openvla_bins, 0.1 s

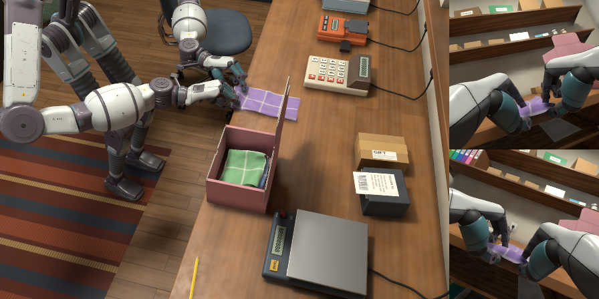R 28 -163 1454, 73 39 56, 68 -35 -64, 2, tips 22 42 154, 24 73 156, 9 54 93. L 52 -217 1500, 53 84 10, -68 35 65, 10, tips 22 -36 153, 23 -80 155, 9 -54 93. Base. Camera 1743, 0 -66 -75

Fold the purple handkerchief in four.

128 126 126 128 128 128 0 128 129 128 128 126 128 128 128 128 128 126 126 128 128 128 12 127 126 128 128 130 128 128 128 128 128 128 128
